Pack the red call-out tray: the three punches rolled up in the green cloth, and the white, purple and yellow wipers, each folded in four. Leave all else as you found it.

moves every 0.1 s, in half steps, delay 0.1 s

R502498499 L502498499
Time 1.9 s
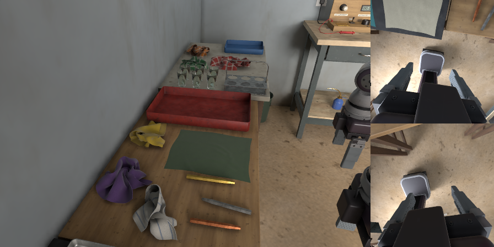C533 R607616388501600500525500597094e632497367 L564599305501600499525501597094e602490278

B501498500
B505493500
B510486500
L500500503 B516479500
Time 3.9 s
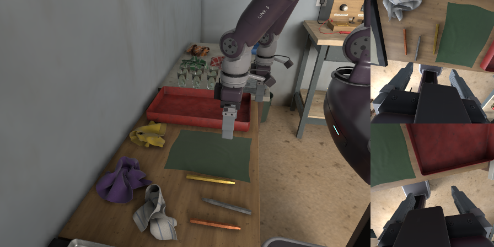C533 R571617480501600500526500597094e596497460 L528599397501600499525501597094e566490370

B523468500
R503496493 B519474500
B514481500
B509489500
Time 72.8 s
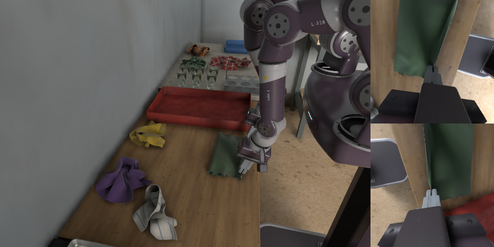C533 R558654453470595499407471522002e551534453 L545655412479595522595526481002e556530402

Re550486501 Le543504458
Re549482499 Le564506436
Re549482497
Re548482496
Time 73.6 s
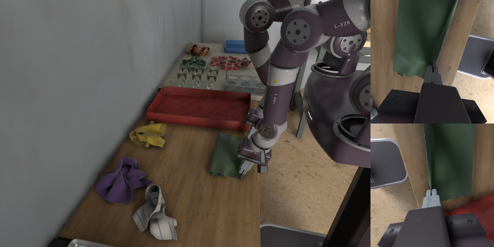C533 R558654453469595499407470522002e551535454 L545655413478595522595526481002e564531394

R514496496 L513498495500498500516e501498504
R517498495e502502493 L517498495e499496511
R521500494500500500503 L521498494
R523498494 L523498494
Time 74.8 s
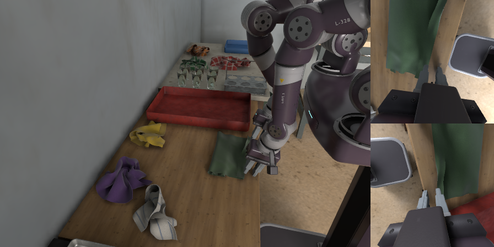C533 R565654451469595499407470521020e552537450 L552655411478595522595526481021e567530396

hold
R502494499499500496500 L500494500497500497500
R502488499500500492504 L501488498494498493503
R498482499500500484500 L501480496489498488500
R498476499500502477505 L500474494483496484506
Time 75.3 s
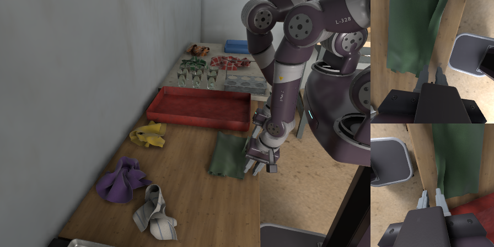C533 R565653451472596499406473521024e552535451 L552654411480596520595523481022e566529396

R495470497501502473500 L497466490480494480500
R493466496501500471506 L495462487482490478504
R486468493500500475500 L489464482485484481500
R479474491499500482508 L479468476488478487500
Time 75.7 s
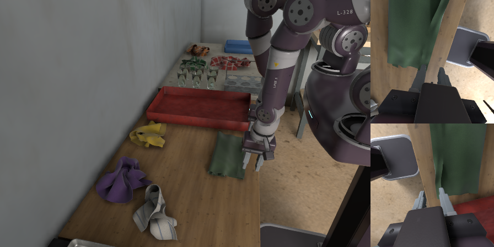C533 R564648451488599500403488522035e553522450 L551648409491599508598510483032e564521395

R470484489499500490500 L470472471492472492500
R465490486501500496508 L463476468497468495505
R461492483 L460476465499464498500
R461492483500500500507 L459476463498464501500
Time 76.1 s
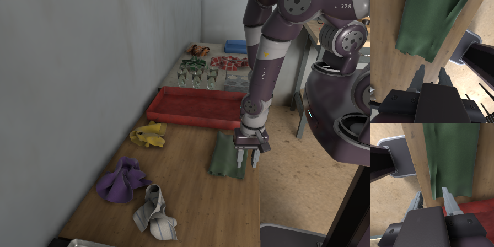C533 R557643449500600500402500522051e554516449 L545641403500600501600500503037e559516392

R463494485 L457478464498464501500
R463494485498500501504 L453478465500464500503
R467496486 L449480462500462500500
R469496485500500500504 L444480459498462501500
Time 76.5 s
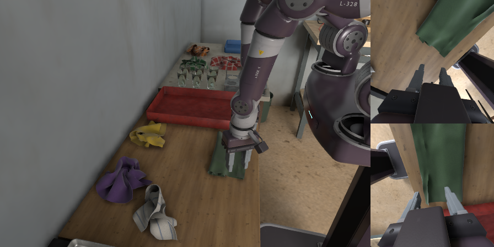C533 R549642446500600500402500522062e554515447 L535636396500600501596499529040e555512385

R472498487 L441484456498464501500
R475500490500500500503 L436484455499464502500
R473500491 L436484453498462501500
R477502490500500500503 L436484453498462501500
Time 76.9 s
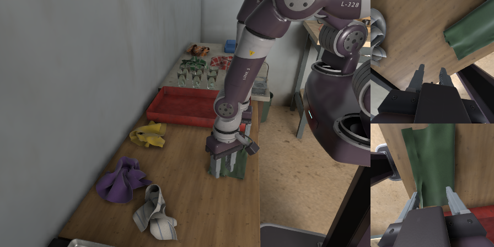C533 R543642443500600500402500522069e553516445 L524633388500600501586499551040e550511378

R476502488 L436484455499464502500
R479502489499500502503 L434484455501464502500
R477500490499500502500 L434484453500464500500
R477500490 L436486455498464501500
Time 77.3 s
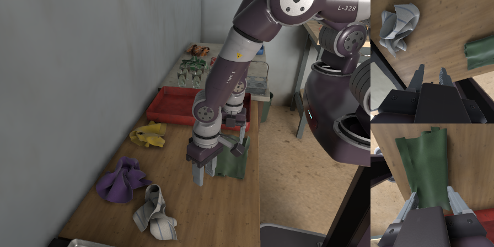C533 R537643441500600500402500522075e552517443 L508629377500600501566499575040e544512371

R479500489 L444486459499468502500
R483500492500500500503 L452488467499472502500
R488500495 L467490476498480501500
R493500498 L479492485500488500500
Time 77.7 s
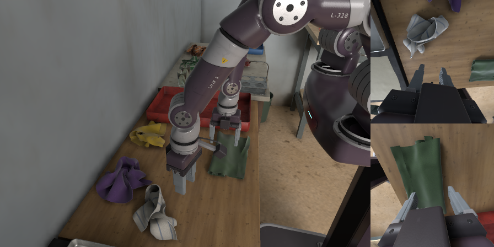C533 R532643438500600500402500522078e551519442 L496627369500600501547499588040e539514366

hold
L498496499499498502500
L502498501
hold
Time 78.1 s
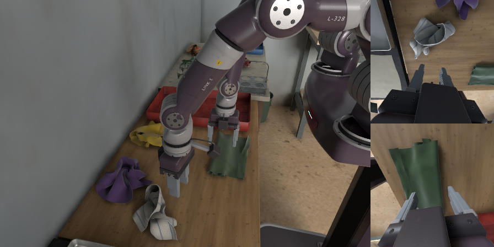C533 R530643438500600500402500522078e551519442 L493626366500600500542500591040e538515365

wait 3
R502498501
L503498503
hold
hold
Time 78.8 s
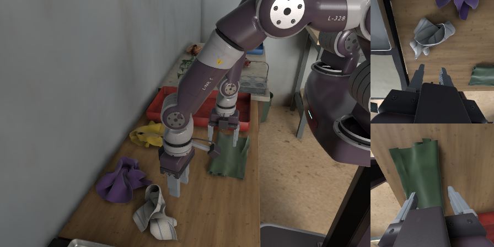C533 R531643438500600500402500522078e551519442 L493626367500600500542500591040e538515365

hold
R502506501500500500497
R502516501500502500492
R502526499
R500532500500502500500
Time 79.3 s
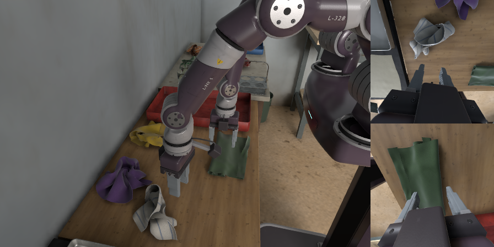C533 R531644438500600500402500522070e550521442 L493626367500600500542500591040e538515365

R502532501
R502528501
R502522499
R502518499500500500497
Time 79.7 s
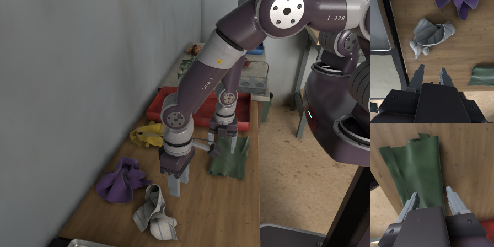C533 R531652438500600500403500523070e548527441 L493626367500600500542500591040e538515365

R502514501
R502510501
hold
hold
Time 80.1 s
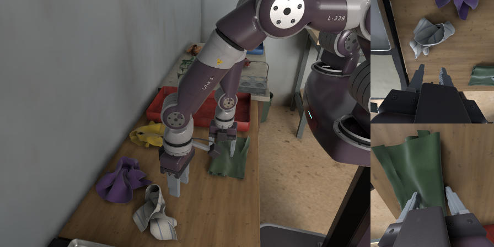C533 R531656438501600500403501523067e547530441 L493626367500600500542500591040e538515365

hold
hold
hold
R502498501501500502491
hold
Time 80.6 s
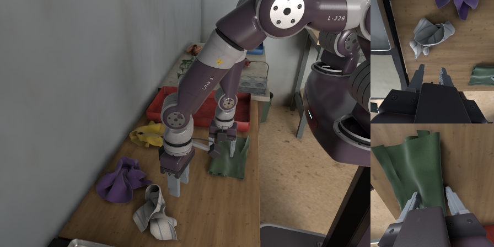C533 R530656438501600500403500523067e547530441 L493626367500600500542500591040e538515365

hold
hold
R500500500500502500492
hold
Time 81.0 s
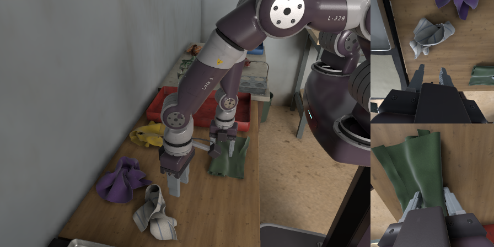C533 R531656438500600500403500523058e547530441 L493626367500600500542500591040e538515365

hold
hold
R502498501498498501491
hold
R502498501500500500500
